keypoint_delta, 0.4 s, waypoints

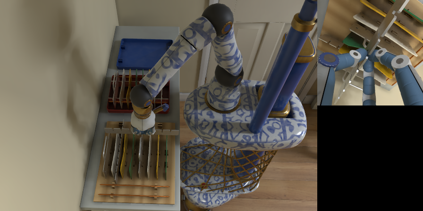R -73 964 599, -3 100 9, -4 9 -99, 0, tips 0 -14 145, 5 0 144, -5 0 144. Base. Camera 1143, -1 80 60, 100 2 0

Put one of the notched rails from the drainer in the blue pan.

R516500651503498518501501482t500519489i475489480m525489480 B500500500
